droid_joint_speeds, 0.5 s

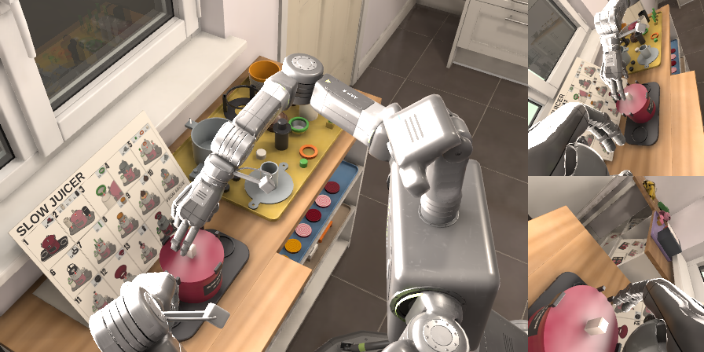R joints 102 39 -84 110 80 -59 4, 500 -41 975, 25 -6 -97, 39 92 5, 85, tips 15 -4 124, 24 97 126, 6 96 125, -10 40 66, -21 39 60. L joints 102 49 -48 81 114 -107 -31, 462 262 1152, 0 -1 -100, -20 98 -1, 30, tips 15 -25 124, 24 -69 125, 6 -69 125, -10 -40 66, -21 -39 60. Torso joints 219. Base. Camera 261 667 1957, 8 -67 -74, -99 -13 0

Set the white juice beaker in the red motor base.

[0.00, 0.68, 0.05, 0.39, 0.12, -0.06, -0.02, 0.24, 0.000, 0.012, 0.001, 0.000, -0.005, 0.000, 0.000, -0.004, 0.000, 0.000, 0.000, 0.000, 0.000, 0.000, 0.000, -0.01, 0.00, 0.00, 0.00, 0.00, 0.00, -0.01, 0.69, 0.000, 0.000, 0.000, 0.000, 0.000, 0.000, 0.000, 0.000, 0.000, 0.000, 0.000, 0.000, 0.000, 0.000, 0.000, 0.002, 0.000, 0.000, 0.000]
